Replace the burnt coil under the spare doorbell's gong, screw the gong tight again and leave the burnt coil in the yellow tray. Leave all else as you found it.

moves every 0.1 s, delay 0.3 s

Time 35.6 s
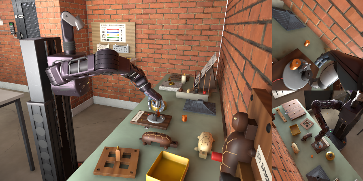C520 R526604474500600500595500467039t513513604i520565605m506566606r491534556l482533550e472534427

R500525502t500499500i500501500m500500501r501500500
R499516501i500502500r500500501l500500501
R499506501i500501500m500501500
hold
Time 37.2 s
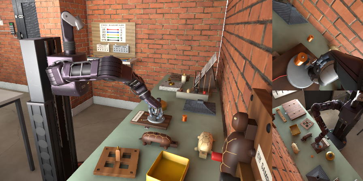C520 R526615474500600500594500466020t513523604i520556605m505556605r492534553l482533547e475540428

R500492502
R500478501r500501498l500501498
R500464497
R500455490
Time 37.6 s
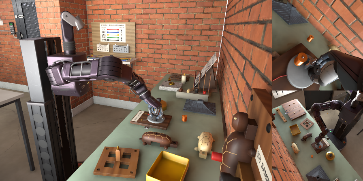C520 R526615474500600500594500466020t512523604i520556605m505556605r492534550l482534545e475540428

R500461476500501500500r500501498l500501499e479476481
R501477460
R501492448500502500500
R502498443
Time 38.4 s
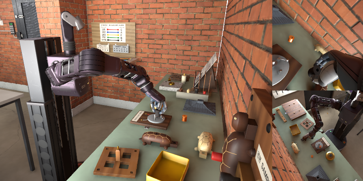C520 R527598452500600501593500464020t512523604i520556605m505555605r492536547l482535543e461532414

R502499443e476514479
R502500444499502500500
R502500444
R502499445499502500500
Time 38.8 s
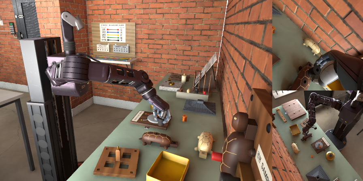C520 R527598429500600500592500462020t512523604i520556605m505555605r492536547l482535543e451535404

R502499445
R502499444500501499500
R502502445500501499500
R502507448500502499500
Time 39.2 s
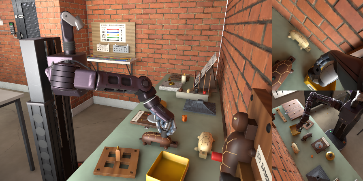C520 R528598407500600500592500460020t512523604i520556605m505555605r492536547l482535543e443540398

R501514461
R500520479499501500500
R500518493t503516496m500493498r500501500
R500509500
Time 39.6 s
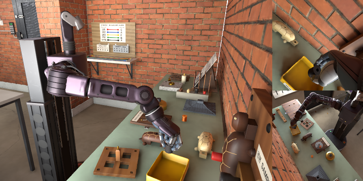C520 R529600386500600501591500458020t512523604i520556605m505555605r492536547l482535543e441544396

hold
R499499502
hold
R499501501
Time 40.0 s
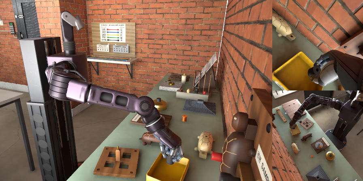C520 R529606382500600500591500458020t513523604i520556605m505555605r492536547l482535543e442547396

R499510501
R499520501
R500525501e505508502
R500522501e505507502
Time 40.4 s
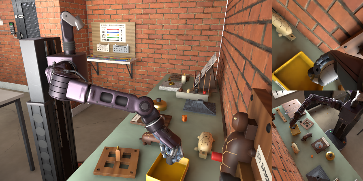C520 R529606382500600500591500458020t513523604i520556605m505555605r492536547l482535543e442547396

R499516502e504504502
R499511502t501516495
R499508501
R500507501
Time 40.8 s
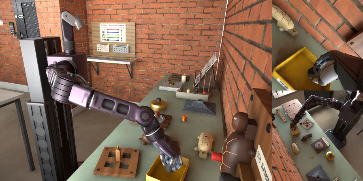C520 R529615382500600500591500458020t513523604i520556605m505555605r492536547l482535543e444550397

R499505501
hold
hold
hold
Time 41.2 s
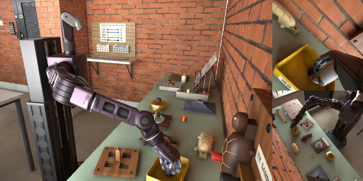C520 R529619382500600500591500458020t513523604i520556605m505555605r492536547l482535543e445551397

Rt500512496i499493498m500495498
Rt500504499i500498499m500498499
Rt500499500i500501500m500501500
Rt500497500i500503500m500503500
Rt500495500i500505500m500505500
Rt500495500i500505500m500506500r500498502l501498502
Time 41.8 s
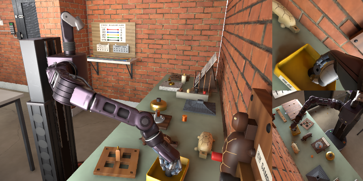C520 R529619382500600500591500458020t513523604i520556605m505556605r492536547l482535543e445552397

Ri500503500m500504500r500499503l500499502
Rt500499500m500501500r500498506l500498504
R500496501t500496500i500504500m500504500
R500484501r500500503
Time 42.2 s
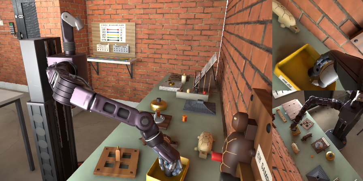C520 R529620382500600500591500458030t513518604i520561605m505560605r492536548l482535543e445552397

R500470501i500503500m500503500r500500502l500500501
R499455502r500500502l501500501
R501449507
R507458522l500500501
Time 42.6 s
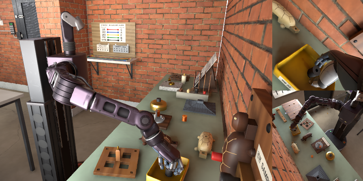C520 R529618382500600500591500458037t512515604i520565605m505565605r492534553l482533547e444551397

R513474538l500500501
R518488550l500500502
R520496554e523489516
R520499556
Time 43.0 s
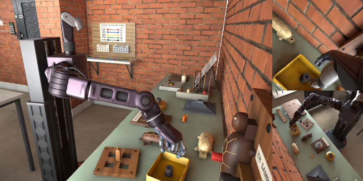C520 R530601385500600500591500458039t512513604i520566605m505566605r492534555l482533548e442544397

R520499556
R520499556
R520500556
R519500555
